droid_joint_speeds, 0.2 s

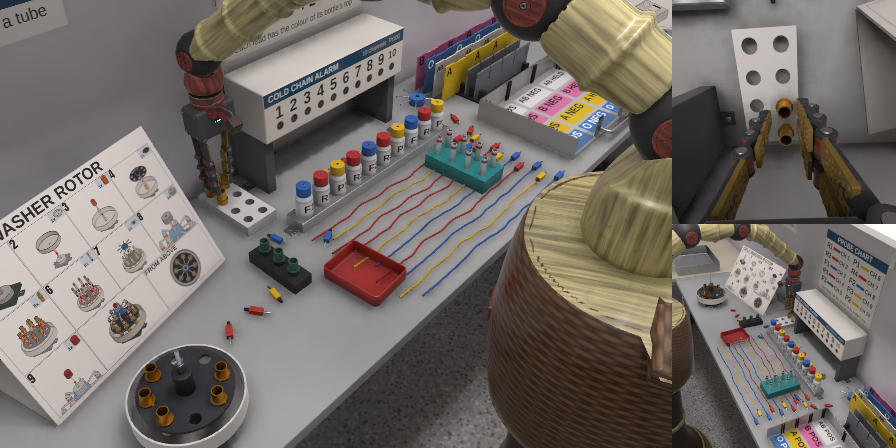R joints 11 62 18 49 0 51 10, 797 -151 89, 0 -1 -100, 35 94 -1, 29. Torso joints 411. Base. Camera 175 729 871, 29 -70 -65, -93 -38 0

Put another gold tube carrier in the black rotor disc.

[0.01, 0.14, 0.00, -0.08, 0.00, -0.05, -0.01, 0.78, 0.000, 0.000, 0.000, 0.00]
